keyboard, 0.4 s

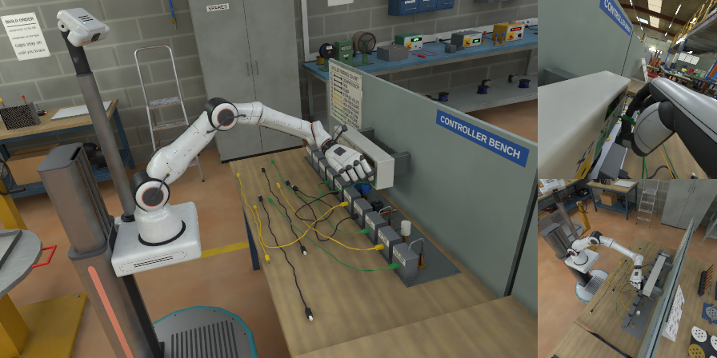R 300 721 1234, 47 86 -20, 28 -36 -89, 0, tips 26 51 154, 26 82 156, 9 64 89, -14 62 79, -32 60 72. Base. Camera 912, -5 47 88, 99 11 0

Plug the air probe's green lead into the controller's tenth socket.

> d2 x1 thumb 0 5 -3 index 0 -4 -3
